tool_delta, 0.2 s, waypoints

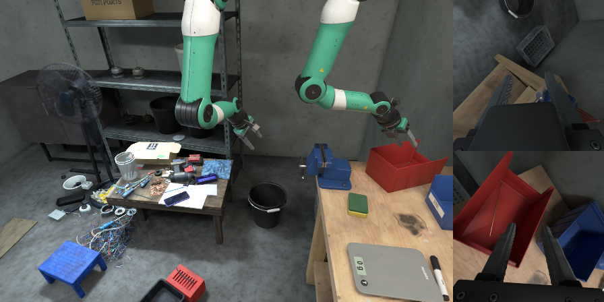R 639 581 860, 66 74 10, 54 -38 -75, 40. L 87 609 973, 41 84 36, 56 -54 62, 50. Base. Camera 1262, -3 56 83, 100 5 0

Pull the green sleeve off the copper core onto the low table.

done
